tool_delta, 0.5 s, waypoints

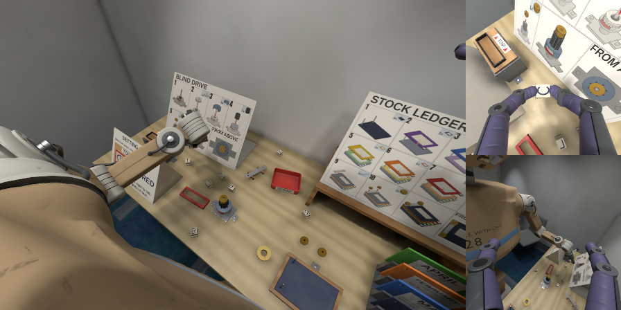R 241 100 148, -97 17 14, 11 -19 98, 126, tips 0 -74 146, 0 74 147. L -157 551 551, -22 80 56, 96 6 29, 16, tips 0 17 145, 0 -16 146. Base. Head 37 48. Camera 696, 0 75 66, 100 0 0

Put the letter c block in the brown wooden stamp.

R500500501500500500500 L566402547534500446486t500487495i500517493
